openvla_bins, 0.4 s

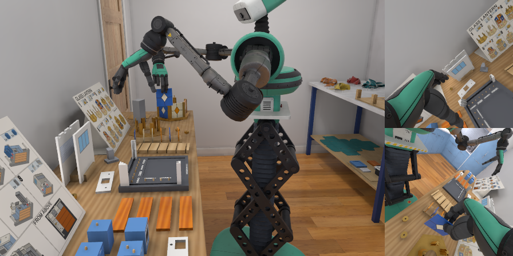R -143 -191 1564, 2 96 29, 20 28 -94, 0, tips 15 38 124, 24 52 125, 5 52 125, -10 43 56, -22 42 51. L -186 -128 1025, 3 96 29, 100 0 -10, 96, tips 15 12 123, 21 -106 124, 4 -106 125, -13 -107 122, -28 -104 102. Base. Camera 513, -2 -96 -30

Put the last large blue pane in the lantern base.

122 123 142 129 146 134 0 128 128 128 128 128 128 128 128 128 128 128 128 128 128 128 128 128 128 128 128 128 255 128 128 128 128 128 128 128 128 128 128 128 128 128 128 128 128 128 128
